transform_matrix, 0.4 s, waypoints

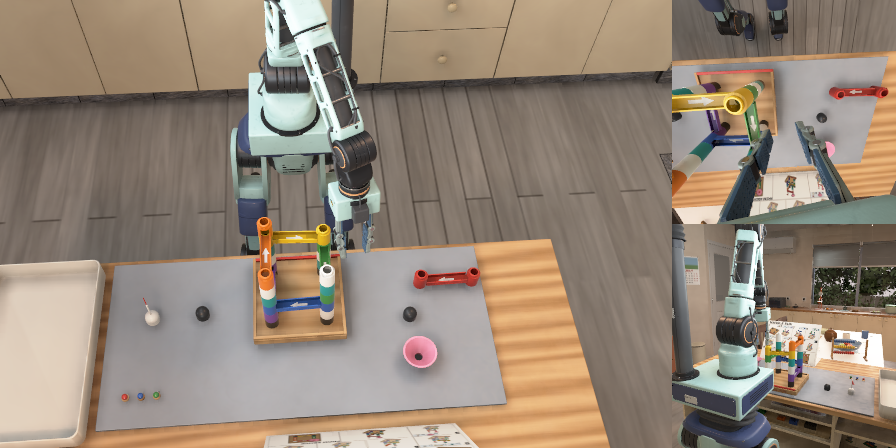R 430 129 234, 15 3 -99, -22 97 -1, 42. Base. Camera 1231 16 1541, -55 5 -83, 7 100 1
matrix: -0.964 -0.222 0.149 0.430 -0.221 0.975 0.025 0.129 -0.150 -0.009 -0.989 0.234; gripper: 0.042
base: 0.000 0.000 0.000

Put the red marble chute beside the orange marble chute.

matrix: -0.749 -0.659 0.069 0.425 -0.656 0.752 0.066 0.218 -0.095 0.004 -0.995 0.190
